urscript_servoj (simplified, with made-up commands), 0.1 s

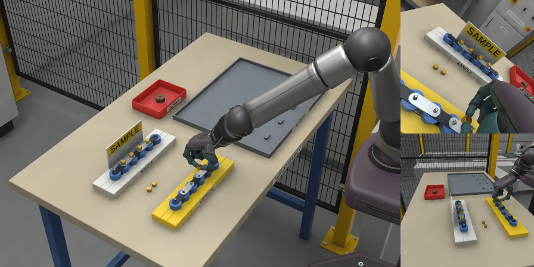R joints -57 33 -26 100 -26 23 65, 529 274 63, 0 0 -100, 100 -8 0, 3, tips 18 34 106, 18 58 108, 6 44 64, -10 42 57, -22 41 52. Torso joints 644. Camera -27 1287 1125, 37 -68 -63, -88 -48 0
servoj([-0.9973, 0.5775, -0.4577, 1.7510, -0.4623, 0.4068, 1.1358])
rq_move(248)
set_thumb([0.018, 0.034, 0.106])
set_index([0.018, 0.058, 0.108])
set_middle([0.006, 0.044, 0.064])
set_ring([-0.010, 0.042, 0.057])
set_little([-0.022, 0.041, 0.052])
set_torso([0.644])

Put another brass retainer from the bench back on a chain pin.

servoj([-1.0000, 0.5792, -0.4559, 1.7486, -0.4610, 0.4113, 1.1367])
rq_move(254)
set_thumb([0.018, 0.036, 0.105])
set_index([0.018, 0.054, 0.106])
set_little([-0.021, 0.042, 0.052])
